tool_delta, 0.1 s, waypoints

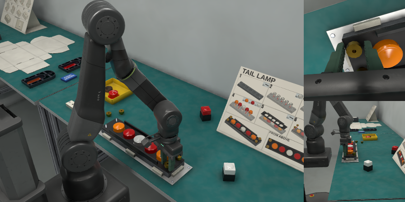R 40 845 845, 0 100 0, -58 0 82, 33. Base. Camera 902, -1 55 83, 100 2 0

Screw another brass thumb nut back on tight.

R499500500500500486498 B500500500
